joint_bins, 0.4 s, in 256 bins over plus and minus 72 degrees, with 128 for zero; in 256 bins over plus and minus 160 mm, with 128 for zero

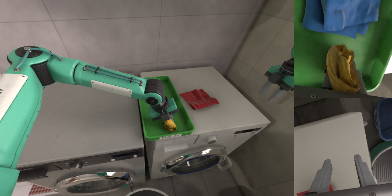R joints 85 78 -73 96 90 -101 -77, 528 -548 134, 0 0 -100, -100 -8 0, 40. L joints 97 15 -104 113 85 -54 -72, 453 -104 40, 5 -38 -92, 15 -91 39, 17. Torso joints 565. Base. Head 0 45. Camera 136 -2 509, 71 0 -71, 0 -100 0

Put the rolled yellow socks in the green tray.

128 128 128 128 128 128 128 92 128 124 127 125 130 125 128 111 128 128 128 128 128 128
